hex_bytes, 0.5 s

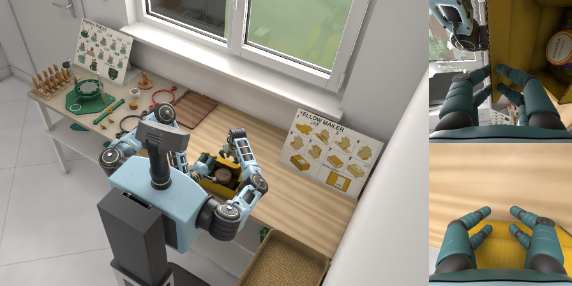R 117 1422 1252, -9 96 25, 85 21 -48, 30, tips 18 -23 131, 19 23 131, -19 23 131, -19 -23 131. L 21 1281 1121, 49 16 86, -7 99 -14, 0, tips 19 1 128, 19 -13 130, -19 -13 130, -19 1 127. Base. Camera 1492, 2 72 69, 100 -3 0

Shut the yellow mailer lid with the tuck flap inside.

802802803800800800BBB8008008008008008008008008008008008007FB93E83C800800800FFF8008008008007EF8098007F280F80081E816800800800
